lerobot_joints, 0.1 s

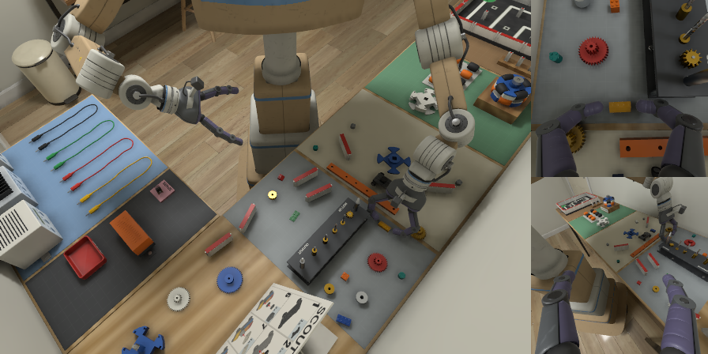R joints 38 45 -42 106 -72 16 136, 304 -117 240, -15 82 -55, 98 8 -15, 126, tips 0 -74 146, 0 74 147. L joints 36 18 -19 40 -48 -30 98, 517 253 13, 36 -34 -87, -69 -73 0, 43, tips 0 30 130, 0 -30 131. Torso joints 634. Base. Camera 867 6 865, -52 -7 -85, 0 100 -8
{"right_j1.pos": 38.3, "right_j2.pos": 44.9, "right_j3.pos": -41.7, "right_j4.pos": 106.4, "right_j5.pos": -72.4, "right_j6.pos": 15.6, "right_j7.pos": 135.8, "right_grip.pos": 100, "right_thumb_x.pos": 0.0, "right_thumb_y.pos": -74.4, "right_thumb_z.pos": 146.1, "right_index_x.pos": 0.0, "right_index_y.pos": 73.6, "right_index_z.pos": 146.7, "left_j1.pos": 36.0, "left_j2.pos": 17.7, "left_j3.pos": -18.6, "left_j4.pos": 40.2, "left_j5.pos": -48.1, "left_j6.pos": -30.2, "left_j7.pos": 98.4, "left_grip.pos": 34, "left_thumb_x.pos": 0.0, "left_thumb_y.pos": 30.1, "left_thumb_z.pos": 130.1, "left_index_x.pos": 0.0, "left_index_y.pos": -29.6, "left_index_z.pos": 130.8, "t1.pos": 634.5, "forward.pos": 0.0, "left.pos": 0.0, "turn_left.pos": 0.0}

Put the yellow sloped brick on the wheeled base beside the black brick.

{"right_j1.pos": 38.3, "right_j2.pos": 44.9, "right_j3.pos": -41.7, "right_j4.pos": 106.4, "right_j5.pos": -72.4, "right_j6.pos": 15.7, "right_j7.pos": 135.8, "right_grip.pos": 100, "right_thumb_x.pos": 0.0, "right_thumb_y.pos": -74.4, "right_thumb_z.pos": 146.1, "right_index_x.pos": 0.0, "right_index_y.pos": 73.6, "right_index_z.pos": 146.8, "left_j1.pos": 37.0, "left_j2.pos": 16.6, "left_j3.pos": -19.4, "left_j4.pos": 34.7, "left_j5.pos": -45.0, "left_j6.pos": -26.8, "left_j7.pos": 94.5, "left_grip.pos": 34, "left_thumb_x.pos": 0.0, "left_thumb_y.pos": 30.8, "left_thumb_z.pos": 130.2, "left_index_x.pos": 0.0, "left_index_y.pos": -29.9, "left_index_z.pos": 130.8, "t1.pos": 634.5, "forward.pos": -0.1, "left.pos": 0.2, "turn_left.pos": 0.0}
